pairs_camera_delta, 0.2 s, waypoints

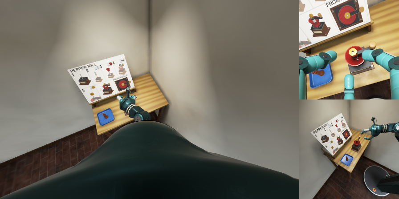R -161 2 686, -30 -25 92, 79 47 39, 50, tips 0 -33 152, 29 17 153, -28 16 152. Base. Camera 874, 0 -50 -87

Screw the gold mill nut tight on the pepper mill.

done
